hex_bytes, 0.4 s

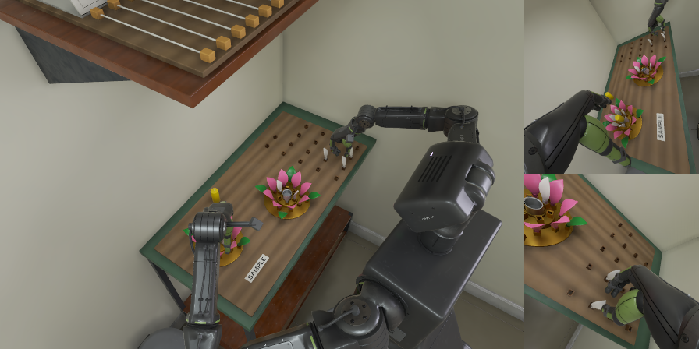R 274 1098 987, 18 98 -11, -81 21 55, 20, tips 15 29 124, 24 64 125, 7 65 125, -10 41 66, -22 40 59. L -132 882 514, 0 100 0, 2 0 -100, 96, tips 15 12 123, 21 -106 124, 4 -106 125, -13 -107 122, -28 -104 102. Base. Camera 1192, -3 78 63, 100 4 0

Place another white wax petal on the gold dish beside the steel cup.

8147EF856800800800C9A800800800800800800800800800800800800800800800800800800800800800000800800800800800800800800800800800800800800800800800800
